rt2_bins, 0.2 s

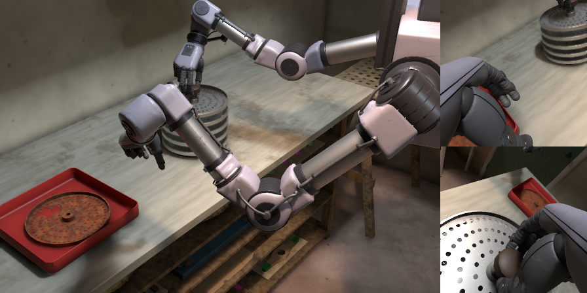R 661 -178 199, 1 0 -100, 10 99 0, 36, tips 15 19 124, 23 70 126, 5 70 125, -11 40 66, -27 37 59. L 584 243 211, -15 -25 -96, -81 58 -2, 49, tips 15 -15 124, 23 -79 125, 5 -78 125, -11 -40 66, -27 -37 59. Base. Camera 79 1136 866, 30 -80 -52, -94 -35 -1

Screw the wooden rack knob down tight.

0 128 129 128 128 128 54 203 129 139 124 128 124 127 128 124 127 128 128 127 128 128 127 128 128 128 128 128 128 124 128 128 128 128 128 128 128 128 128 128 128 128 128 128 128 128 128 128
